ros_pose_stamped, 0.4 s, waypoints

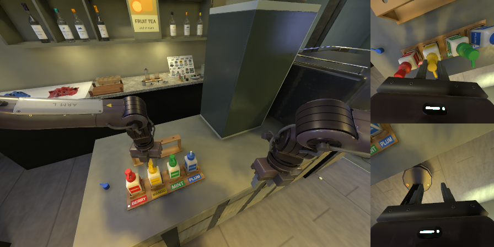R 342 -263 221, 0 0 -100, 8 -100 0, 44. L 451 148 170, 0 -1 -100, -3 -100 1, 24. Base. Camera 143 -1 645, 78 0 -63, 0 -100 0
right_pose: {position: {x: 0.3422, y: -0.2628, z: 0.2209}, orientation: {x: -0.999, y: -0.042, z: 0.001, w: 0.001}}
right_gripper: {position: 0.0442}
left_pose: {position: {x: 0.4510, y: 0.1475, z: 0.1700}, orientation: {x: 1.000, y: -0.013, z: 0.000, w: 0.005}}
left_gripper: {position: 0.0244}
base: {forward: 0.0000, left: 0.0000, turn_left: 0.000}

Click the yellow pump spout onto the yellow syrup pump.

right_pose: {position: {x: 0.3408, y: -0.2630, z: 0.2213}, orientation: {x: -0.999, y: -0.040, z: 0.001, w: -0.003}}
left_pose: {position: {x: 0.4503, y: 0.1481, z: 0.1710}, orientation: {x: 1.000, y: -0.013, z: -0.003, w: 0.000}}
left_gripper: {position: 0.0134}
